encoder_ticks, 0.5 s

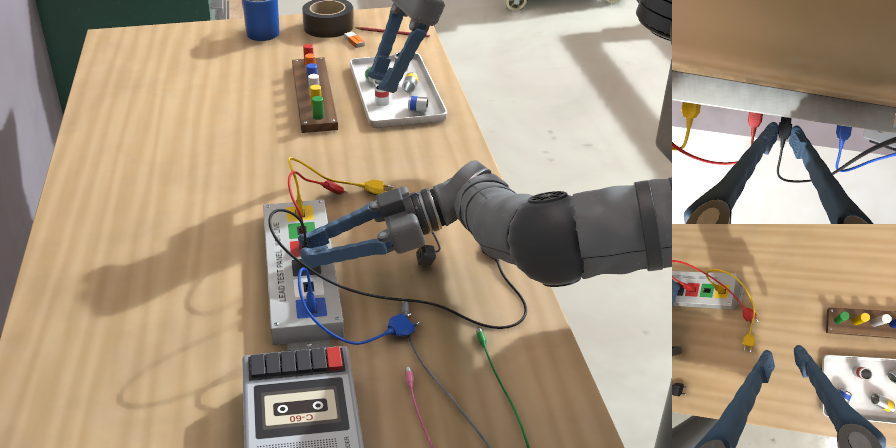R joints 103 105 -97 123 110 -85 -145, 404 -517 156, 42 6 -91, 14 -99 0, 32. L joints 78 -13 -117 81 41 -105 -32, 597 -193 63, 96 -9 -28, 9 100 1, 18. Camera 751 861 883, -15 -80 -59, -98 21 -4
3219,3248,940,3446,3302,1084,395,32,2932,1895,720,2973,2509,848,1685,18

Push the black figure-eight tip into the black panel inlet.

3218,3246,939,3444,3302,1085,394,32,2912,1888,704,2947,2490,867,1687,0
